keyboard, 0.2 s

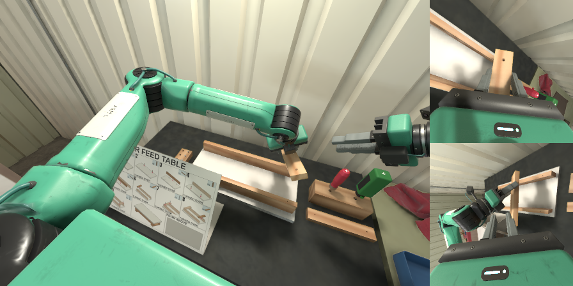R 314 297 303, -58 61 55, 65 75 -14, 21. L 260 438 423, 40 84 36, 91 -42 -4, 43. Base. Head 23 44. Camera 663, 0 69 72, 100 0 0

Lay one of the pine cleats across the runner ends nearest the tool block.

R> d6 f20 s7 i4 q5 l5 x3 L> d6 f23 w4 i6 e4 j4 x10
